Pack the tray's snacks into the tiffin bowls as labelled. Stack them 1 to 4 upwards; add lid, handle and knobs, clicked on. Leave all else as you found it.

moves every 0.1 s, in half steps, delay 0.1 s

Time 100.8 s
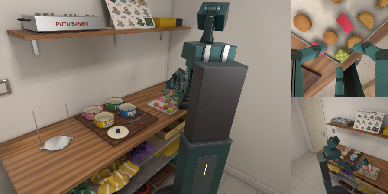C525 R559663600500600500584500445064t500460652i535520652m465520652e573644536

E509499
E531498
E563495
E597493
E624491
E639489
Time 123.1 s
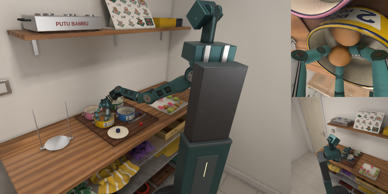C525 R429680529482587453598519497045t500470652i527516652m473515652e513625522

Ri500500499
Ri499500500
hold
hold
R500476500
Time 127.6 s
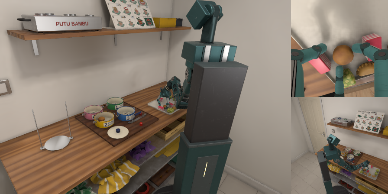C525 R549685604500600500598500483060t500462653i533519652m467519652e569643537

hold
R500500500
Rt500503500i498499500m502499500
Rt500505500i496498500m504498500
Rt500505500
Rt500505500i496498500m504498500
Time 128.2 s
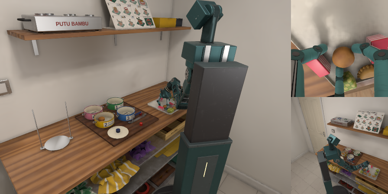C525 R549686604500600500598500483054t500465653i531518652m469518652e569644536

Rt500505500i496498500m504498500
Rt500505500i496498500m504498500
Rt500505500i501500500m499500500
Rt500505500
Rt500505500
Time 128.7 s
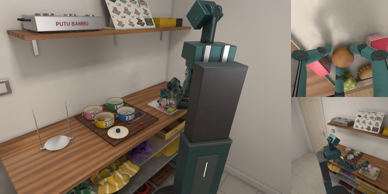C525 R549686604500600500598500483046t500472653i529516653m472516653e569643537

Rt500505500
Rt500505500
Rt500505500
Rt500505500
Rt500501500i499499500m501499500
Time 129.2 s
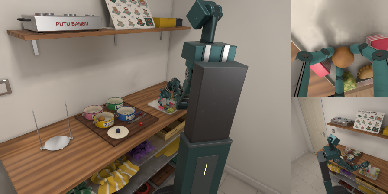C525 R549686604500600500598500483043t500479653i530517653m470517652e569643537

Rt500502499i495497499m505497499
Rt500502498
Rt500503499i494497499m505497499
Rt500503499
hold
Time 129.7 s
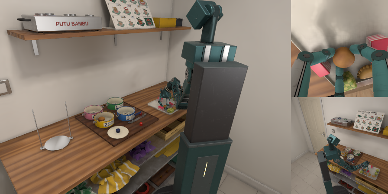C525 R549686604500600500598500483040t500481652i528516653m472516652e569644537

hold
R500476500
R500448500
R496420500502500501500
R486410492502498501500
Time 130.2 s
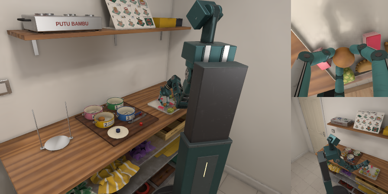C525 R549679604500600500598500483040t500481652i528516653m472516653e569643538

R457428474504496500500
R426460456504496500500
R409482445504494500500
R407490444505494499500
R408494443504492498500
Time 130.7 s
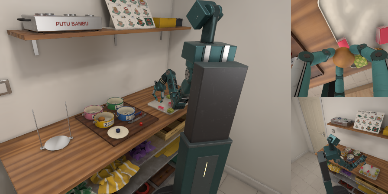C525 R530665593500600505599501487040t500481652i528516653m472516653e560644534

R409494445503492499500
R409496445503492499500
R407496444503492499500
R407494444503492499500
R408494443501490498500
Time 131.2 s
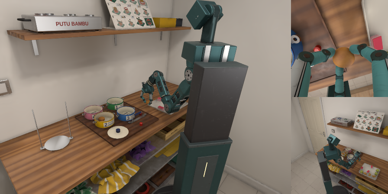C525 R508664579501600508600499494040t500481652i528516653m472516653e551646528

R408494443501490498500
R407494444501490498500
R409494445503490499500
R407496444504490498500
R407498444502490497500
